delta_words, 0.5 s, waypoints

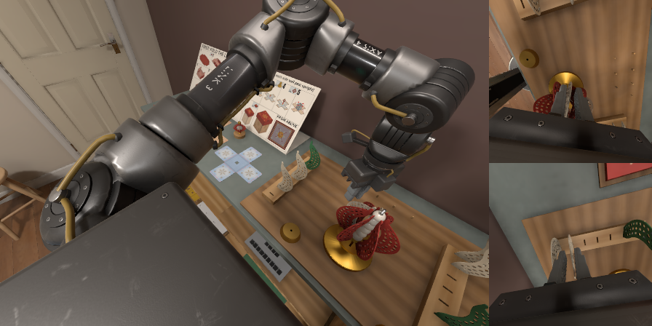R 591 440 126, 0 100 0, -75 0 -66, 16. L 288 414 280, 0 100 0, 97 0 24, 16. Base. Camera 594, 0 72 69, 100 0 0

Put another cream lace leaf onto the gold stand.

R away 1 tipaway 0 L left 82 down 28 away 162 ccw 27 B500500500
